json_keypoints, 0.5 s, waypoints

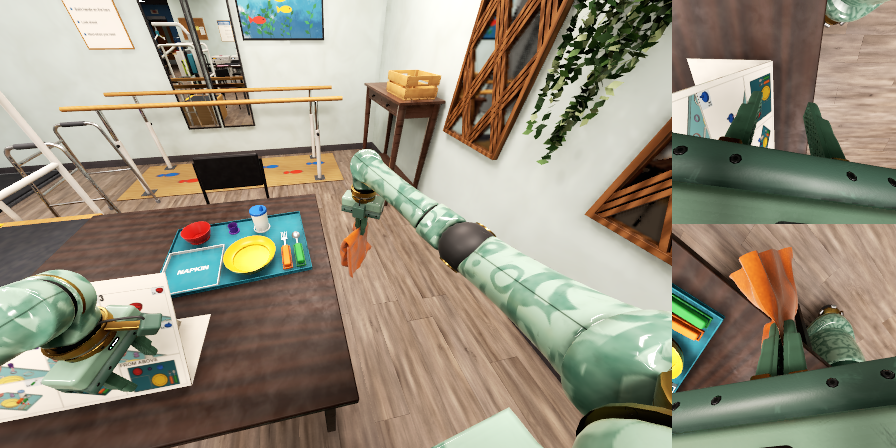R 599 -260 220, -1 0 -100, -65 -76 1, 3. L 383 269 217, 1 0 -100, -94 34 -1, 46. Base. Head -18 40. Camera 134 -27 678, 73 -24 -64, -31 -95 0
{"right": {"points": [601.0, -259.4, 340.1, 606.8, -251.2, 220.0, 592.1, -268.3, 220.3]}, "left": {"points": [381.9, 268.9, 336.9, 351.6, 280.5, 216.7, 413.7, 257.8, 217.1]}, "base": [0.0, 0.0, 0.000], "head": [-0.318, 0.698]}

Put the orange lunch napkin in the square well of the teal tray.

{"right": {"points": [601.2, -259.3, 340.2, 606.0, -252.0, 220.1, 592.9, -267.1, 220.3]}, "left": {"points": [381.7, 268.8, 337.0, 351.5, 280.3, 216.8, 413.6, 257.7, 217.2]}, "base": [22.9, 32.0, 0.080]}
